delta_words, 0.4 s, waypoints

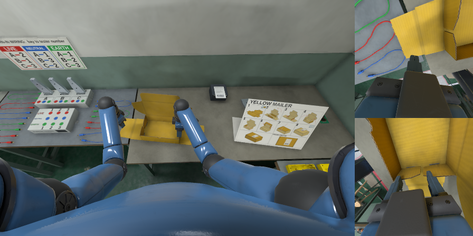R 15 784 385, -2 99 -12, 11 12 99, 66. L -346 763 409, 0 100 1, 84 0 -54, 0. Base. Camera 868, 0 85 52, 100 0 0

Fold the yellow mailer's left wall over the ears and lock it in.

R right 2 down 12 away 3 tipnear 1 open 2 L left 63 down 50 away 38 ccw 17 open 1 B500500500
